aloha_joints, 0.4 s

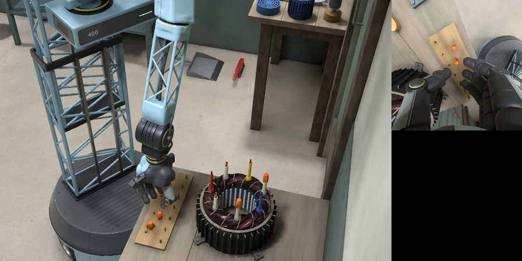R joints -6 61 -23 111 -117 -22 -72, 621 -133 914, 0 0 -100, -100 -9 0, 24, tips 0 -25 176, 30 23 178, 0 23 178, -30 23 178. Torso joints 762. Base. Camera 1484 -677 2140, -57 46 -68, 62 78 1
[-0.102, 1.061, -0.396, 1.939, -2.039, -0.384, -1.259, 0.16, 0.000, -0.025, 0.176, 0.030, 0.023, 0.178, 0.000, 0.023, 0.178, -0.030, 0.023, 0.178, 0.762, 0.000, 0.000, 0.000]

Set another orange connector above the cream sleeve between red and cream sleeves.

[-0.042, 1.112, -0.322, 1.909, -2.017, -0.314, -1.398, 0.16, 0.000, -0.025, 0.176, 0.030, 0.022, 0.178, 0.000, 0.023, 0.178, -0.030, 0.023, 0.178, 0.762, 0.000, 0.000, 0.000]
